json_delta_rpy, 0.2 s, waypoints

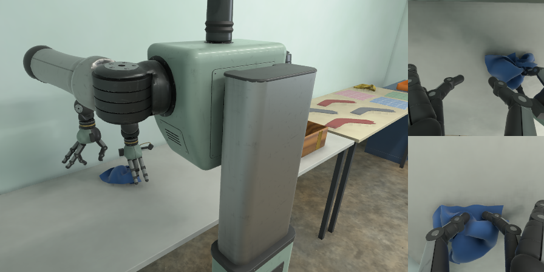R 580 18 19, -4 1 -100, -99 14 4, 22, tips 0 -20 144, 23 103 129, 0 19 146, -23 103 129. L 630 176 120, -1 3 -100, -4 -100 -3, 46, tips 0 33 145, 23 -102 129, 0 -30 146, -23 -99 133. Base. Camera -447 450 684, 71 -58 -41, -63 -78 2

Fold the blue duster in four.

{"right": {"position": {"x": 1.1, "y": -0.2, "z": -4.1}, "rotation": {"roll": -0.1, "pitch": 0.7, "yaw": 0.0}, "grip": 0.12, "thumb": {"thumb_x": 0.0, "thumb_y": 3.0, "thumb_z": 1.0}, "index": {"index_x": 0.0, "index_y": 0.0, "index_z": 0.2}, "middle": {"middle_x": 0.0, "middle_y": -5.0, "middle_z": 0.0}, "ring": {"ring_x": 0.0, "ring_y": -0.1, "ring_z": 0.1}}, "left": {"position": {"x": 0.4, "y": 0.1, "z": -0.2}, "thumb": {"thumb_x": 0.0, "thumb_y": -0.2, "thumb_z": 0.8}, "index": {"index_x": 0.0, "index_y": -0.3, "index_z": -0.3}, "middle": {"middle_x": 0.0, "middle_y": -0.2, "middle_z": 0.0}, "ring": {"ring_x": 0.0, "ring_y": -3.9, "ring_z": -3.8}}}
